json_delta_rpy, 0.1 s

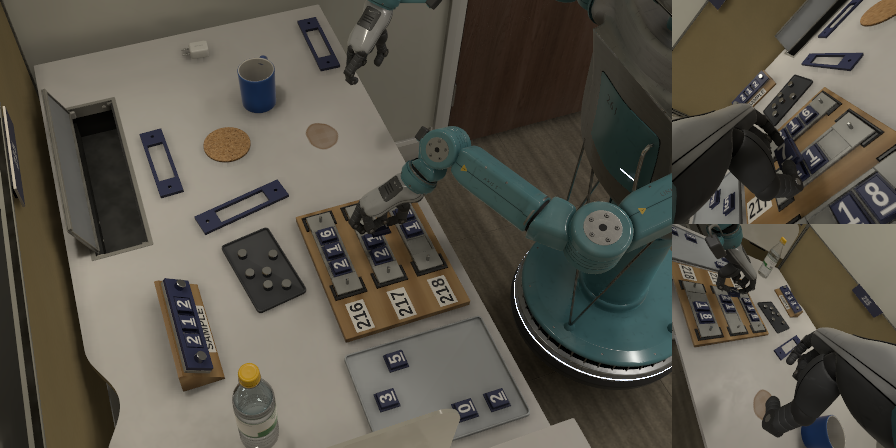R 597 -259 193, 0 0 -100, 87 50 0, 35, tips 15 12 111, 15 82 112, 6 44 74. L 674 25 78, -1 0 -100, -100 -1 1, 15, tips 17 -26 107, 17 -66 108, 7 -45 62. Base. Camera 1040 835 1228, -20 -58 -79, -94 33 0

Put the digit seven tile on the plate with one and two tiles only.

{"left": {"position": {"x": 1.1, "y": -15.5, "z": -13.7}, "rotation": {"roll": 0.0, "pitch": -0.1, "yaw": 0.6}, "grip": 0.00}}
